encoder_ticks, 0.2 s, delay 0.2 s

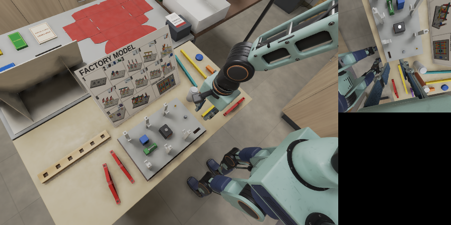R joints -2 19 15 132 -10 30 -66, 365 97 192, 0 0 -100, 100 3 0, 36. Torso joints 455. Base. Camera 295 400 741, 24 -32 -92, -63 -77 10
2021,2265,2222,3551,1934,2387,1293,36,455,0,0,2048

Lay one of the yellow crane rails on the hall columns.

2225,2256,2206,3561,1948,2384,1055,36,455,0,0,2048
